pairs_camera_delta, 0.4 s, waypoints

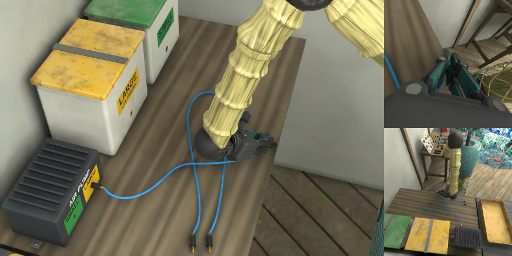R 197 42 1416, 66 3 75, 60 59 -55, 5. Base. Camera 1933, 0 -67 -74

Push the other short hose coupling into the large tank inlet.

position x=-31 y=-10 z=+25 rotation rx=-0.1 ry=-1.7 rz=-2.0 grip=+1 | base forward=+0 left=+0 turn_left=+0.0
